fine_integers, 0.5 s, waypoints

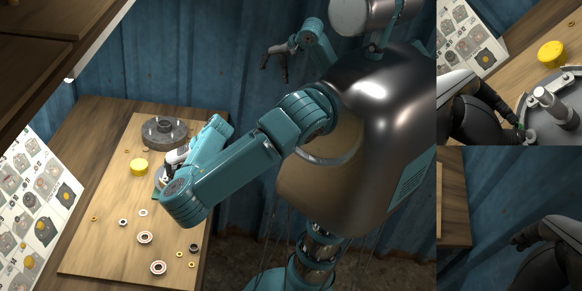R 454 -171 253, 0 0 -100, 100 0 0, 96, tips 15 -12 123, 21 106 124, 4 106 125. L 351 329 101, 1 0 -100, -60 -80 0, 1, tips 15 -36 124, 16 -60 126, 6 -44 66. Base. Camera -364 869 962, 56 -54 -63, -65 -76 7
45373,-17069,25270,-22216,-22212,1,9600,1503,-1200,12308,2122,10562,12426,405,10632,12533,35115,32908,10055,-29766,9963,-81,79,1510,-3617,12398,1598,-5985,12573,645,-4407,6606,0,0,0

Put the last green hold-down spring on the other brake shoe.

45374,-17071,25272,-22216,-22212,1,9600,1500,-1198,12309,2123,10560,12426,403,10630,12534,34944,32779,9323,-29766,9963,-76,47,1581,-4163,12238,1654,-5394,12352,637,-4402,6589,-2,0,3
